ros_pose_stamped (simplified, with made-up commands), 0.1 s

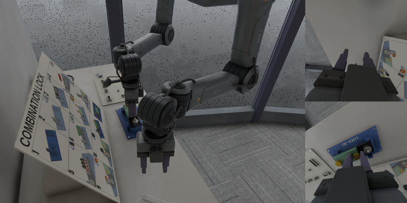R 322 67 60, 1 0 -100, 25 97 0, 26. L 347 365 90, 0 0 -100, 95 -32 0, 49. Base. Camera 494 698 595, -31 -74 -60, -93 37 2
right_pose: {position: {x: 0.3220, y: 0.0671, z: 0.0596}, orientation: {x: 0.128, y: 0.992, z: 0.002, w: 0.003}}
right_gripper: {position: 0.0258}
left_pose: {position: {x: 0.3467, y: 0.3651, z: 0.0899}, orientation: {x: 0.811, y: 0.585, z: 0.001, w: 0.000}}
left_gripper: {position: 0.0486}
base: {forward: 0.0000, left: 0.0000, turn_left: 0.000}

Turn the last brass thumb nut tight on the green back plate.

right_pose: {position: {x: 0.3220, y: 0.0671, z: 0.0606}, orientation: {x: 0.133, y: 0.991, z: 0.002, w: 0.003}}
right_gripper: {position: 0.0088}
base: {forward: -0.0001, left: 0.0002, turn_left: 0.000}
